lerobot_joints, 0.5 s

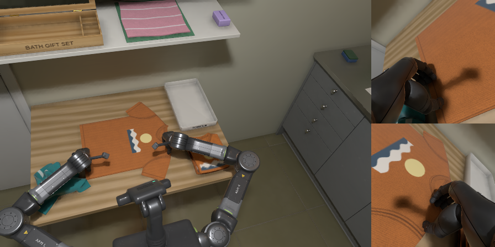R joints 124 47 -94 107 -112 74 -117, 616 -182 16, 1 0 -100, 100 1 1, 41, tips 15 19 124, 21 75 125, 4 75 125, -12 76 122, -28 78 109. L joints 123 49 -93 107 69 -75 61, 614 199 16, 0 0 -100, -100 -1 0, 42, tips 15 -19 125, 21 -75 125, 4 -75 125, -12 -76 122, -28 -78 109. Torso joints 83. Base. Camera -181 93 1244, 58 -26 -77, -30 -95 9
{"right_j1.pos": 124.2, "right_j2.pos": 47.0, "right_j3.pos": -94.4, "right_j4.pos": 106.6, "right_j5.pos": -111.7, "right_j6.pos": 74.2, "right_j7.pos": -117.1, "right_grip.pos": 43, "right_thumb_x.pos": 15.4, "right_thumb_y.pos": 19.0, "right_thumb_z.pos": 124.2, "right_index_x.pos": 20.6, "right_index_y.pos": 75.4, "right_index_z.pos": 125.1, "right_middle_x.pos": 4.3, "right_middle_y.pos": 75.0, "right_middle_z.pos": 125.2, "right_ring_x.pos": -12.2, "right_ring_y.pos": 75.8, "right_ring_z.pos": 121.7, "right_little_x.pos": -27.7, "right_little_y.pos": 78.2, "right_little_z.pos": 109.4, "left_j1.pos": 123.2, "left_j2.pos": 49.2, "left_j3.pos": -93.0, "left_j4.pos": 106.6, "left_j5.pos": 68.6, "left_j6.pos": -75.0, "left_j7.pos": 61.3, "left_grip.pos": 43, "left_thumb_x.pos": 15.2, "left_thumb_y.pos": -18.6, "left_thumb_z.pos": 124.6, "left_index_x.pos": 20.8, "left_index_y.pos": -75.3, "left_index_z.pos": 125.2, "left_middle_x.pos": 3.7, "left_middle_y.pos": -75.2, "left_middle_z.pos": 125.0, "left_ring_x.pos": -12.2, "left_ring_y.pos": -75.9, "left_ring_z.pos": 121.6, "left_little_x.pos": -27.8, "left_little_y.pos": -78.0, "left_little_z.pos": 109.4, "t1.pos": 83.4, "forward.pos": 0.0, "left.pos": 0.0, "turn_left.pos": 0.0}

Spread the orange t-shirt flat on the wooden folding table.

{"right_j1.pos": 123.8, "right_j2.pos": 46.8, "right_j3.pos": -94.6, "right_j4.pos": 106.3, "right_j5.pos": -111.9, "right_j6.pos": 74.1, "right_j7.pos": -117.2, "right_grip.pos": 29, "right_thumb_x.pos": 15.7, "right_thumb_y.pos": 31.6, "right_thumb_z.pos": 122.2, "right_index_x.pos": 20.5, "right_index_y.pos": 69.2, "right_index_z.pos": 124.6, "right_middle_x.pos": 4.2, "right_middle_y.pos": 71.6, "right_middle_z.pos": 124.5, "right_ring_x.pos": -12.2, "right_ring_y.pos": 69.8, "right_ring_z.pos": 121.7, "right_little_x.pos": -27.7, "right_little_y.pos": 72.2, "right_little_z.pos": 109.4, "left_j1.pos": 122.9, "left_j2.pos": 49.0, "left_j3.pos": -93.2, "left_j4.pos": 106.3, "left_j5.pos": 68.3, "left_j6.pos": -74.7, "left_j7.pos": 61.3, "left_grip.pos": 31, "left_thumb_x.pos": 15.6, "left_thumb_y.pos": -29.8, "left_thumb_z.pos": 123.0, "left_index_x.pos": 20.8, "left_index_y.pos": -69.7, "left_index_z.pos": 124.5, "left_middle_x.pos": 3.7, "left_middle_y.pos": -72.8, "left_middle_z.pos": 125.0, "left_ring_x.pos": -12.2, "left_ring_y.pos": -69.9, "left_ring_z.pos": 121.6, "left_little_x.pos": -27.8, "left_little_y.pos": -72.0, "left_little_z.pos": 109.4, "t1.pos": 82.9, "forward.pos": 0.1, "left.pos": 0.1, "turn_left.pos": 0.0}
